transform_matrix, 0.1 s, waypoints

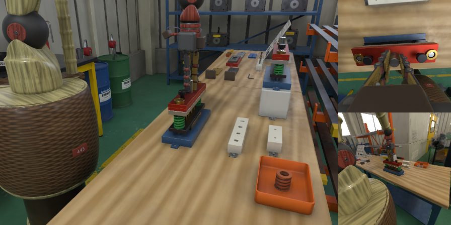R 459 284 160, -1 1 -100, 18 -98 -1, 23. Base. Camera 870 -489 430, -49 78 -39, 85 53 -1
matrix: 0.984 0.176 -0.010 0.459 0.177 -0.984 0.006 0.284 -0.009 -0.008 -1.000 0.160; gripper: 0.023
base: 0.000 0.000 0.000

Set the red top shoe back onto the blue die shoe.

matrix: 0.984 0.177 -0.012 0.459 0.177 -0.984 0.008 0.284 -0.010 -0.010 -1.000 0.160; gripper: 0.010
